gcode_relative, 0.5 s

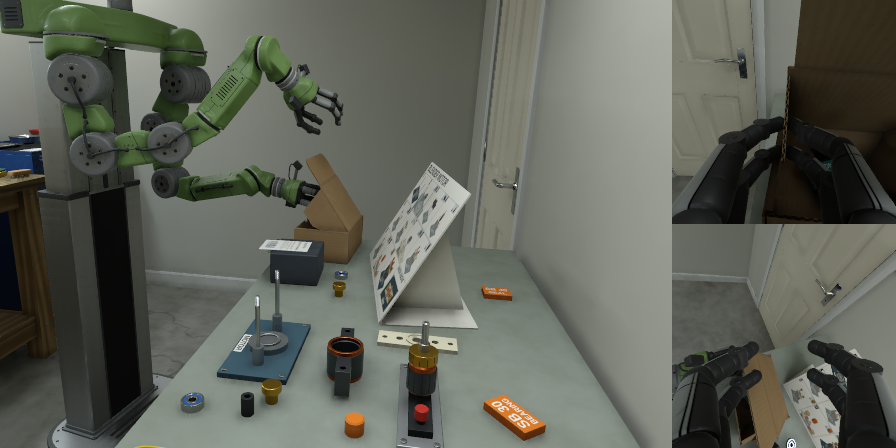R 560 149 357, 44 64 -63, 89 -22 40, 54, tips 18 -35 146, 18 35 147, -18 35 147, -18 -35 146. L 554 221 124, 97 16 -18, 17 -99 3, 0, tips 18 8 146, 18 -6 147, -18 -7 146, -18 7 146. Base. Camera 1022 -1122 432, -31 92 -26, 94 33 3

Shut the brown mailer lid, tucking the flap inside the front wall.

T1 G91 G1 X20.8 Y19.3 Z-65.7 A-8.8 B3.0 C14.0 S53.7
